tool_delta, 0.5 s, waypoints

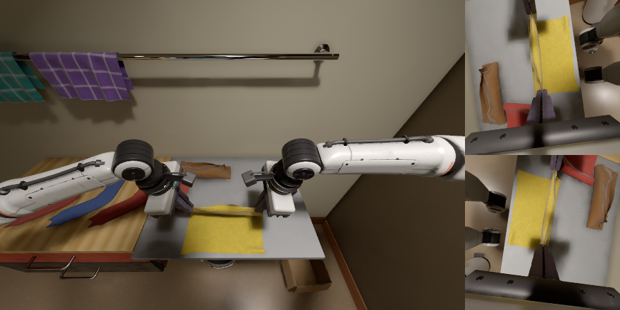R 83 450 252, -17 97 17, 0 -17 99, 2. L -139 451 253, 16 97 17, 1 18 -98, 2. Base. Head 0 42. Camera 1303, 0 67 74, 100 0 0

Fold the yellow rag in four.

R501455518495501499498 L494547517505500501498 B500500500
